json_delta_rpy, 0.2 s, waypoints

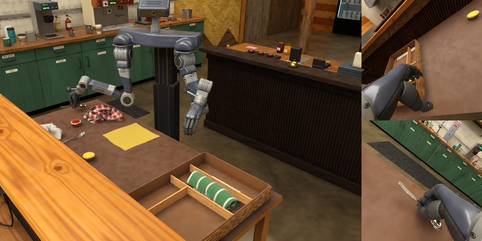R 189 -575 40, 7 -7 -100, -35 -93 4, 0, tips 15 46 123, 20 54 125, 4 50 125, -12 48 122, -28 49 109. L 448 383 173, 0 0 -100, -98 18 0, 75, tips 16 -2 124, 21 -92 125, 4 -92 125, -12 -93 121, -28 -94 108. Base. Camera 1871 869 964, -84 -32 -44, -36 93 0

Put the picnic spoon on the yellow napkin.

{"right": {"position": {"x": -0.1, "y": 0.0, "z": 3.8}, "thumb": {"thumb_x": 2.1, "thumb_y": 13.3, "thumb_z": -5.4}, "index": {"index_x": -0.5, "index_y": -8.9, "index_z": -3.3}, "middle": {"middle_x": 0.4, "middle_y": -3.2, "middle_z": -1.5}, "ring": {"ring_x": 0.1, "ring_y": -0.4, "ring_z": -0.2}, "little": {"little_x": -0.1, "little_y": -0.1, "little_z": 0.0}}, "left": {"position": {"x": -0.1, "y": 0.2, "z": 0.0}, "index": {"index_x": 0.8, "index_y": -0.5, "index_z": 0.3}, "middle": {"middle_x": 0.1, "middle_y": -0.3, "middle_z": -0.2}, "ring": {"ring_x": 0.0, "ring_y": -0.4, "ring_z": 0.0}, "little": {"little_x": 0.0, "little_y": -0.2, "little_z": -0.1}}, "base": {"forward": 0.0, "left": 0.1, "turn_left": 0.0}}
